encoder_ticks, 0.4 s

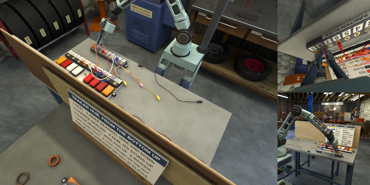R joints 80 29 14 101 44 34 -86, 373 -509 65, 60 -18 -78, 29 96 0, 12. Torso joints 250. Base. Camera 1034 275 836, -50 -31 -81, -56 83 3
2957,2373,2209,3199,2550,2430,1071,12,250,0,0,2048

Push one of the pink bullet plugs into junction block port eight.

2930,2398,2185,3187,2515,2438,1108,0,249,0,0,2048
